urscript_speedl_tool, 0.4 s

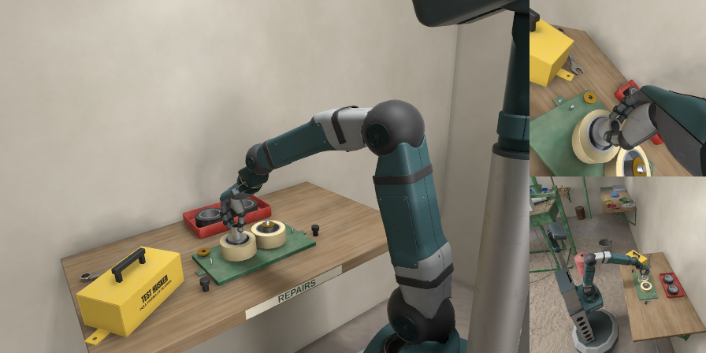R -115 480 964, 0 100 0, -68 0 73, 21, tips 15 27 124, 24 62 125, 6 65 125. Base. Camera 1434, -2 34 94, 100 7 0

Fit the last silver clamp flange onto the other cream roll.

speedl(in_tool([0.000, -0.001, 0.038, 0.00, 0.00, 0.00]), a=5)
rq_move(237)
set_thumb([0.000, 0.000, 0.000])
set_index([0.000, 0.000, 0.000])
set_middle([0.000, 0.000, 0.000])
set_base([0.000, 0.000, 0.000])
